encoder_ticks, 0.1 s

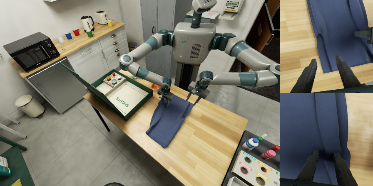R joints 90 29 -116 120 -105 68 -66, 473 -113 26, 0 -1 -100, -34 -94 0, 38. L joints 94 35 -97 120 -86 75 -116, 495 89 169, -5 -16 -98, -33 -93 17, 50. Torso joints 741. Base. Camera 1175 34 978, -59 -32 -74, -36 92 -11
3068,2378,730,3418,858,2826,1303,38,3115,2451,948,3412,1074,2907,729,50,741,0,0,2048

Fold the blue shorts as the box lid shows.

3061,2377,728,3414,850,2823,1303,38,3116,2451,948,3412,1074,2907,728,50,741,0,0,2048
